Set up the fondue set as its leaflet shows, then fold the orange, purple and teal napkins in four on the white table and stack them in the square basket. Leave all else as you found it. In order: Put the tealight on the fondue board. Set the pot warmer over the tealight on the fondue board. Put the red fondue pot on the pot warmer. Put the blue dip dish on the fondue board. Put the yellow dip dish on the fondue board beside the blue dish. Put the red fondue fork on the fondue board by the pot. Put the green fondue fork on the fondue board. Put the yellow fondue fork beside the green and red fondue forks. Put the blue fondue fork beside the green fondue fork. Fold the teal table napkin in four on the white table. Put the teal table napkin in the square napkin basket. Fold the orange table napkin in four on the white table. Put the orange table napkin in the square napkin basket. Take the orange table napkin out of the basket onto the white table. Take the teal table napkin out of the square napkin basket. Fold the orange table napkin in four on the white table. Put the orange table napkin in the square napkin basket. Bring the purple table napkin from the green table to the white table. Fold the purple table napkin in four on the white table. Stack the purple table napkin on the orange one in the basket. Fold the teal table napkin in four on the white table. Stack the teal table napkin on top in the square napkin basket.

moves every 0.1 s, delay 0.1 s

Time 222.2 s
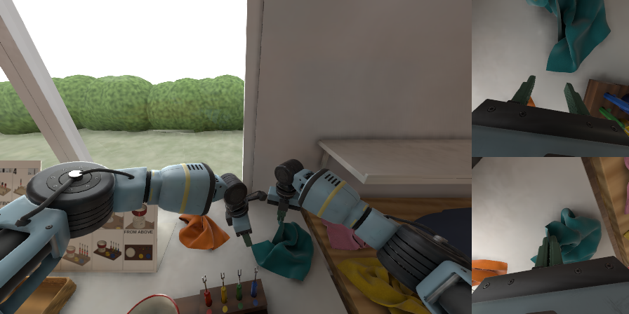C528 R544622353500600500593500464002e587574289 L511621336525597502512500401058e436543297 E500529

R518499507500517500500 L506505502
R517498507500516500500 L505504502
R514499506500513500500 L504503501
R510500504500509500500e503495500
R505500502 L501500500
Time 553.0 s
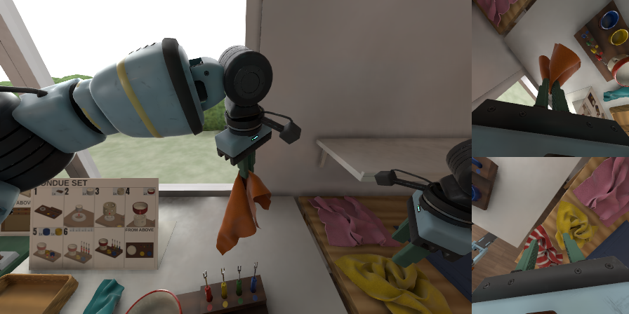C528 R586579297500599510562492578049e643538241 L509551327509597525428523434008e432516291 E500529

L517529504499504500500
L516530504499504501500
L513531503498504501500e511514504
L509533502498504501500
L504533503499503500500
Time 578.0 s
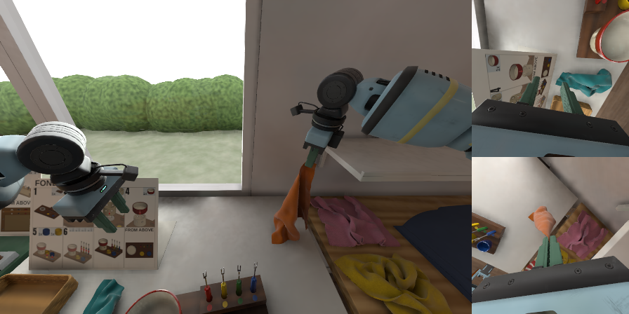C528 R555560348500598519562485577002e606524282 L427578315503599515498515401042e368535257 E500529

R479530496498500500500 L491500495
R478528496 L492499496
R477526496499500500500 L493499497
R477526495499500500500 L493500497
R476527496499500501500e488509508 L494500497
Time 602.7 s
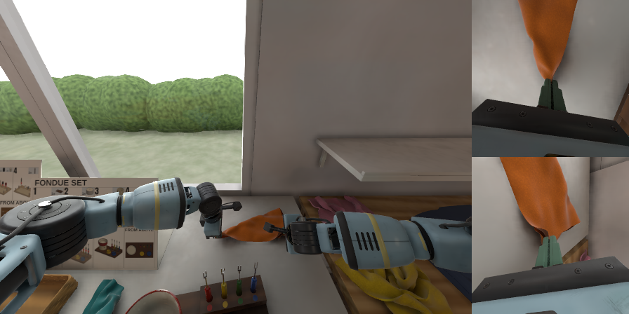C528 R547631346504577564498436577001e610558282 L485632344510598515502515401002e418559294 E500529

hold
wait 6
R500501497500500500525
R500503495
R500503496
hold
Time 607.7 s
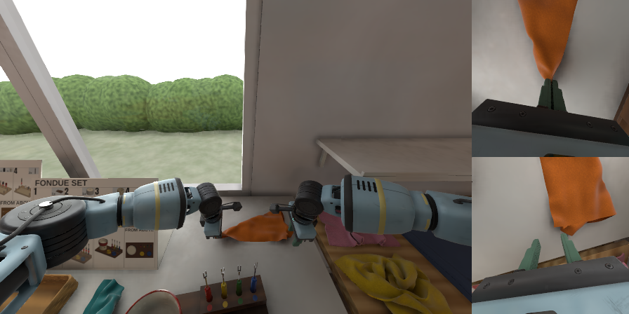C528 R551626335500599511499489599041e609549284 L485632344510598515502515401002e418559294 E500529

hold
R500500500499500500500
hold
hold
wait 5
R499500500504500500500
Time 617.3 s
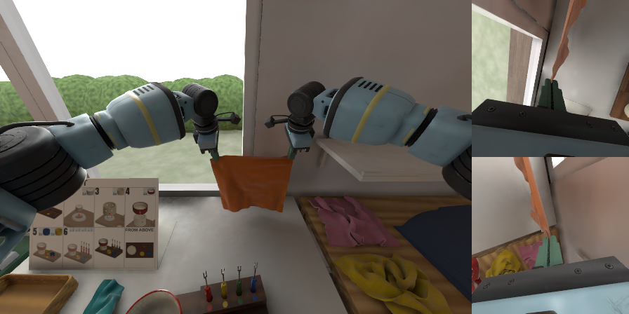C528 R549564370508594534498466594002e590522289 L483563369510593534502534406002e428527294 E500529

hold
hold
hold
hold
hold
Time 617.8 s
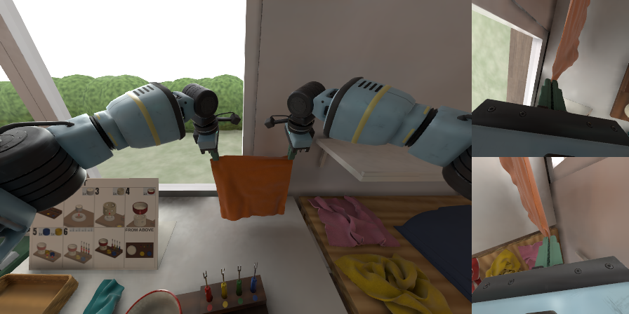C528 R549564370508594534498466594002e590522289 L483563369510593534502534406002e428527294 E500529

hold
hold
hold
hold
hold
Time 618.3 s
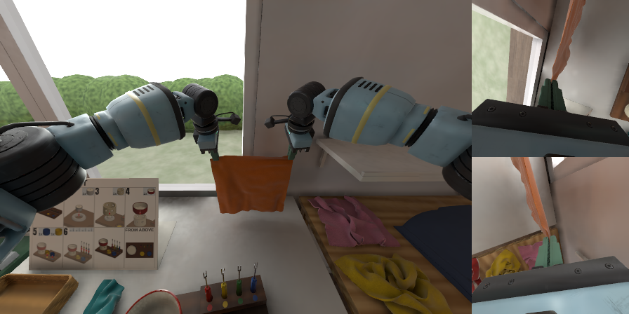C528 R549564370508594534498466594002e590522289 L483563369510593534502534406002e428527294 E500529

hold
hold
hold
hold
hold
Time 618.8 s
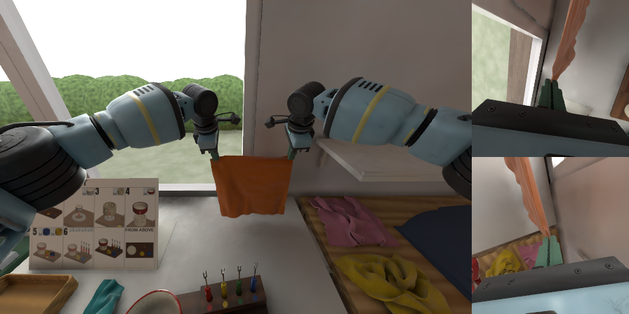C528 R549564370508594534498466594002e590522289 L483563369510593534502534406002e428527294 E500529

hold
hold
hold
hold
hold
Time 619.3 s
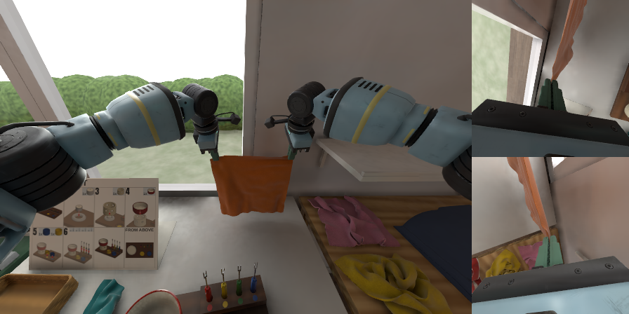C528 R549564370508594534498466594002e590522289 L483563369510593534502534406002e428527294 E500529

hold
hold
hold
hold
hold
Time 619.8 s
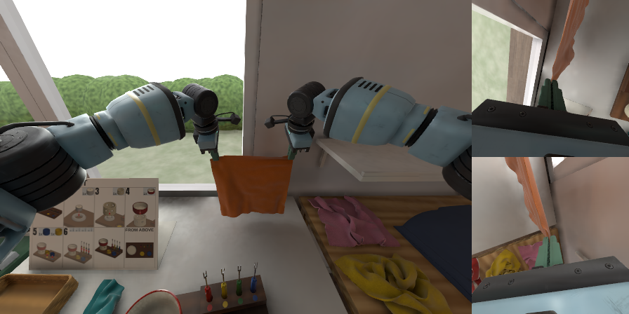C528 R549564370508594534498466594002e590522289 L483563369510593534502534406002e428527294 E500529

hold
hold
hold
hold
hold
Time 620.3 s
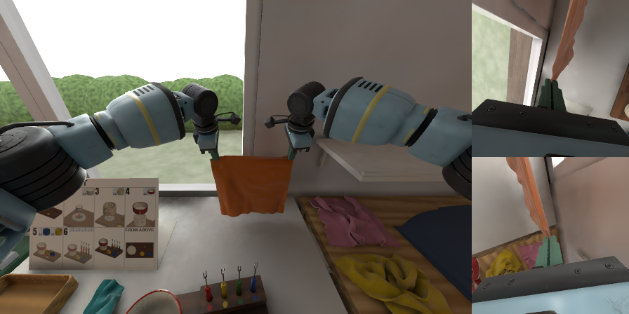C528 R549564370508594534498466594002e590522289 L483563369510593534502534406002e428527294 E500529

hold
hold
hold
hold
hold
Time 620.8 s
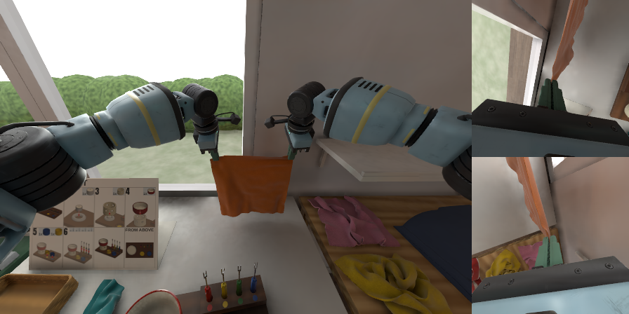C528 R549564370508594534498466594002e590522289 L483563369510593534502534406002e428527294 E500529

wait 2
R501501501 L500501501
R501506503 L500505503
R500511504 L500511504
R500515498 L499516498499500500500
R500517490499500500500 L499516490
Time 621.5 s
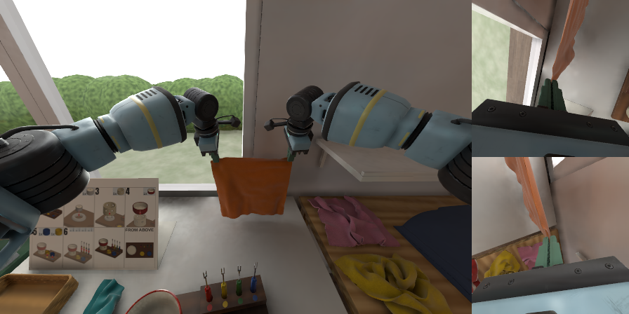C528 R549567371508594534498466594002e590524290 L483566370510594534502534406002e428528294 E500529

R500515482498500500500 L499513482499500500500
R501511478 L500511477498500500500
R501509476498500500500e516498493 L500509476e484499497
R501509477 L500509477498500500500e485497496
R500508477497501500500 L499508476497500500500e487499497
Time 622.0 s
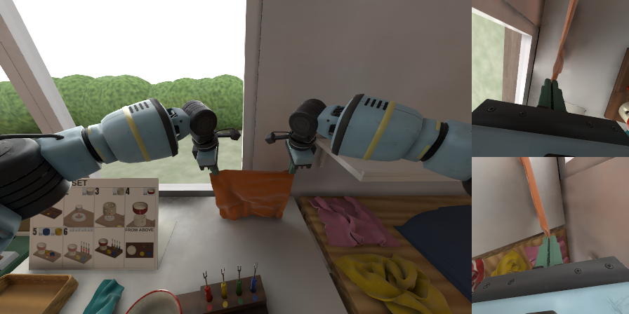C528 R549574361507594532498468595002e597526287 L483572361510594532502532405002e420530293 E500529

R500509476 L499509475
R500509476497500499500 L499508476498500500500
R501508475497500499500 L500508476497500500500
R501508476497500500500 L500508476497500501500
R501509476497500500500 L500509476497500501500
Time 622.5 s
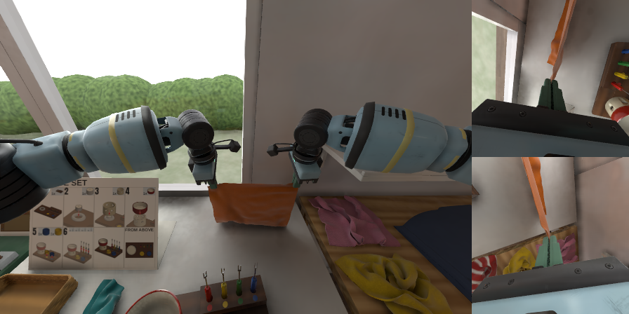C528 R549578347508596528498472596002e604526284 L483577347510596528502527404002e413531291 E500529

R500511477497500500500e508501495 L500510477497500500500
R500512478497500500500e508500495 L499511478497500500500
R500513479496500500500 L499513479497500500500
R500515480496501500500 L500515479497500500500
R500518480497501500500 L500517480497500500500
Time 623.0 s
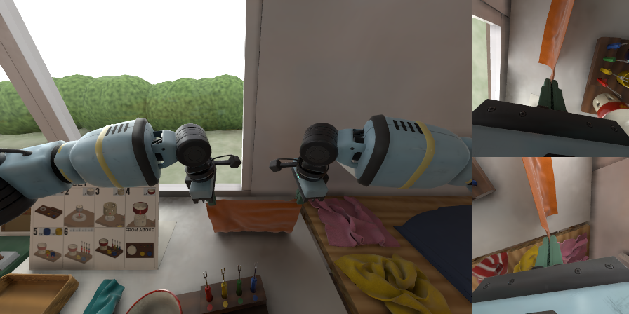C528 R549585335508597523498477597002e609527281 L483584335510597523502523403002e408533290 E500529

R501517481497500500500 L500517482497501500500
R501518482497500500500 L500518482497501500500
R500519484497500500500 L500519483497500500500e496504499
R500520485497500499500 L499519484497500500500e496505499
R500519486497500499500 L499519486497500500500
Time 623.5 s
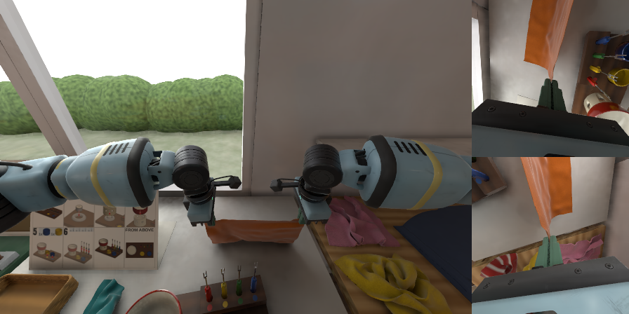C528 R549595326508598518499482598002e613532280 L483593325510598518502518402002e406537290 E500529

R500516489498500500500 L500515489
R501511493498500500500 L500511493498500501500
R501505497499500500500 L500505497
R500502499
L499500500
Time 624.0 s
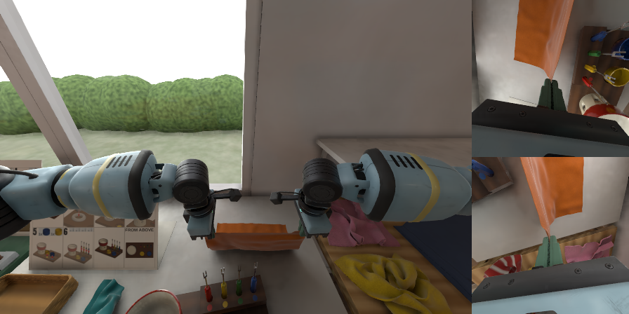C528 R549601321508599515499485599002e614535280 L483599321510598515501515401002e405540290 E500529

hold
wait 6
R501504504499500500500 L500504504
R501509509498500500500e495502504 L501509510499500500500
R502514513497501500500e494503505 L502514515497501500500
R502516515497501500500 L502517517497501500500
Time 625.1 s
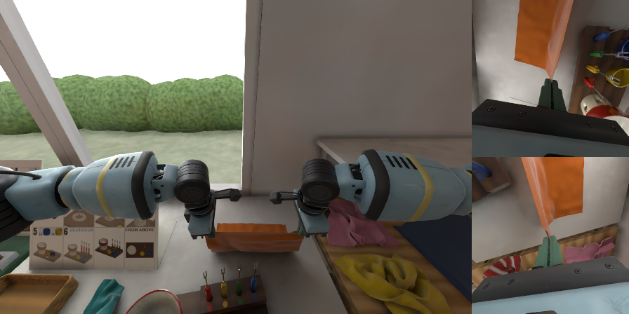C528 R549602323508599514499486599002e613535281 L483601323510599514501514401002e406541290 E500529

R502517516497501500500 L502517518497501500500
R502517516497501500500 L502517518497501501500
R502516517497501500500 L502516519497500501500
R502516517497500500500 L502517519497500500500
R502516517497500500500 L502516519497501500500
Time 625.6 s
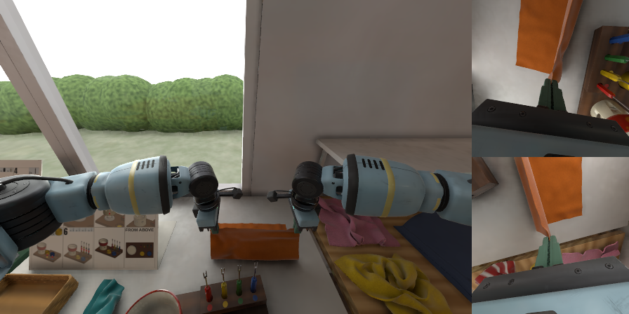C528 R550611332508599507501493600002e608540285 L484610333509599508500508400002e412547293 E500529

R501516516497501500500 L502516519497501500500
R502515516497501501500 L502515519497501500500
R502516517497501501500 L502516519497501500500
R502516517497501500500 L502516519498500501500
R501516516497500500500 L502517519497500501500e523508503
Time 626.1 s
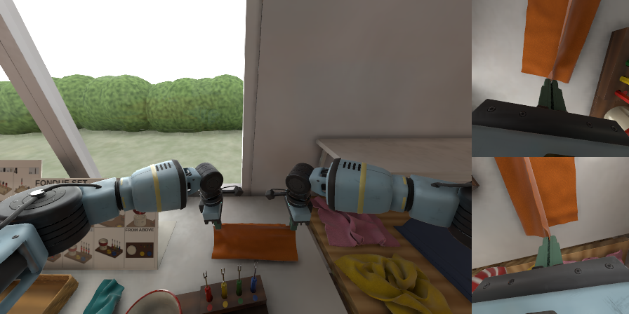C528 R551620341507600501502499600002e602546288 L485619343509600501498501400002e421554295 E500529

R501516516498500500500 L501516520497501500500e525507503
R501516517498501500500 L501516520497501500500
R501516517497501500500 L501516519
R500517516497500500500 L501517519498500501500
R500518513498500500500 L501518516498501501500
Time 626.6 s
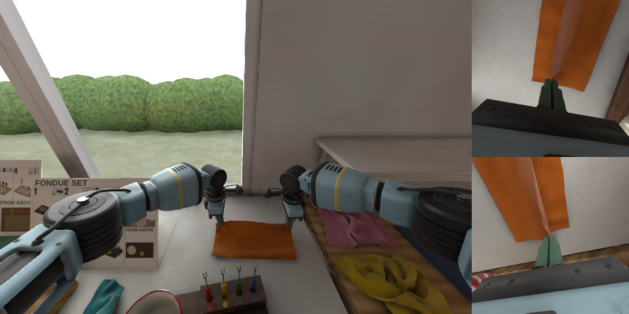C528 R551629350507600495503504600002e592553292 L486628353509600496497496400002e435559296 E500529

R500519511498501500500 L501519512498501500500
R500516507 L501516508499500500500
R500512503 L500512505
R501506502 L500507502
hold
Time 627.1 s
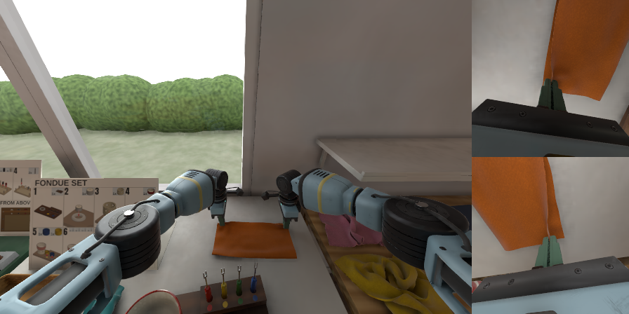C528 R551638354506599492504508600002e583560294 L486636359508599492496493400002e453565294 E500529

hold
L499500500499500500500
hold
hold
hold
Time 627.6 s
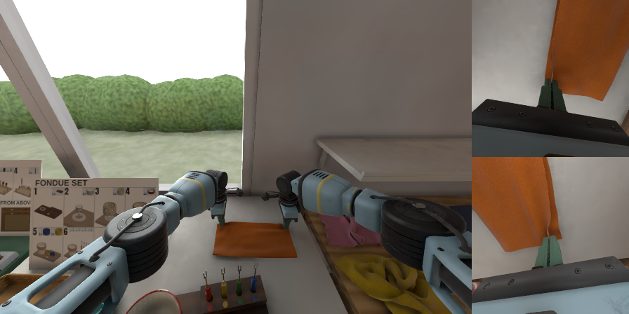C528 R551638355506600492504507600002e583560294 L486637359508599492496492400002e457566293 E500529

hold
R500499502500500500512 L500499502500500500512
R500498504 L500498502e517500496
R500499503e494497502 Le512500497
hold
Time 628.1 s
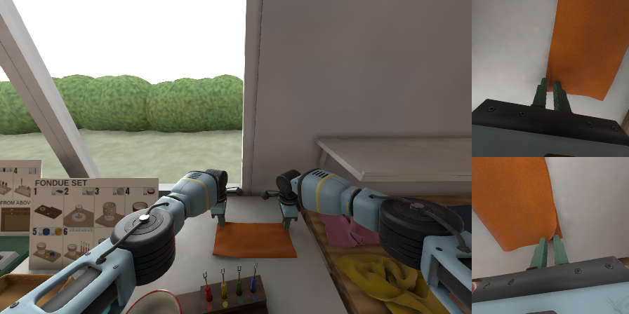C528 R551638356506600492504507600014e582560294 L486637360508599492496492400014e460566292 E500529

hold
hold
R500500500
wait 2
R500496500501501501516 L500496501501498501516e479497506
R500492500501503501500 L500493498502497501500e457493512
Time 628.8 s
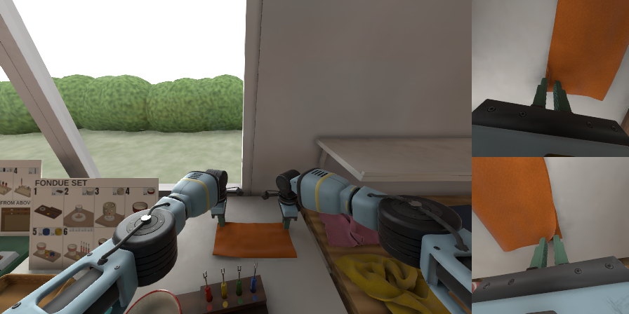C528 R551638356506599492504507600014e581559294 L486637360508599492496492400014e461566292 E500529

R500490500502503501500 L499491494502496501500e457492511
R498491499502503501500 L500491494501496501500e473495504
R500489499503505501505 L501487494502494501505e475493504
R501485498504509501500 L501478490504490502500e468486504
R500482497505512501500 L498471486504486502500e465480503
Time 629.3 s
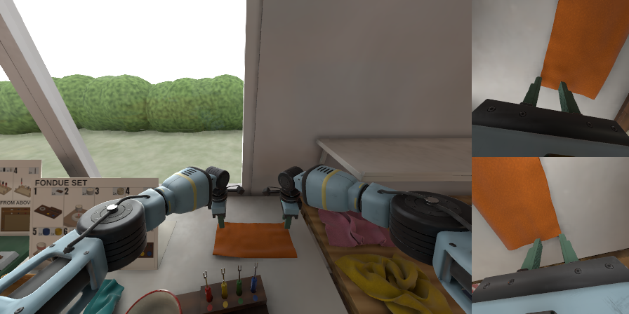C528 R551633355504600496510504599035e586556294 L487631357506600496504496400035e443562295 E500529

R499484495503515501500 L497469483503484501500
R500489493501518501505 L495471480502483501504
R499490493500518501500 L494470480502483500500
R500491492500518501500 L492470479502483500500
R499492491500518501500 L490471478501483500500
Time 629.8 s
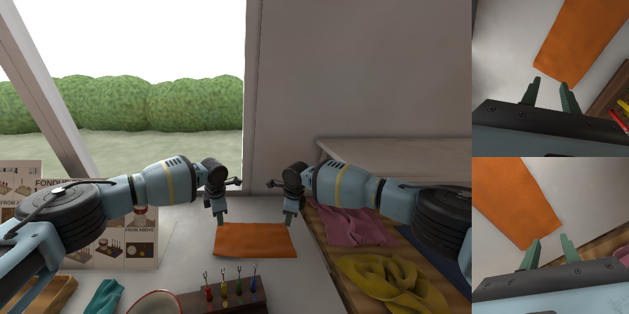C528 R551625353502600500538499592040e593551292 L485616349503600504533503406039e425552296 E500529

R499493491500518501504 L488472479501483500504e476480495
R498495491500518501500 L486474480501483500500
R499497491500518501500e507494497 L484476482502483501500
R499498492500518501500 L483478484502483500500
R499498493500518501504 L481480485501484500500
